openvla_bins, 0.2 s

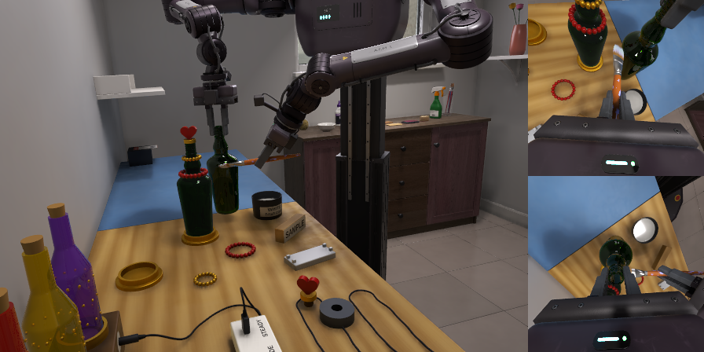R -124 -124 1067, 6 96 27, 98 0 -21, 26. L -9 -38 1015, -49 72 48, 18 -46 87, 10. Base. Camera 429, -6 -96 -27

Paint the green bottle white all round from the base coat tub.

128 128 128 128 132 129 0 129 139 132 128 128 128 0 128 128 128
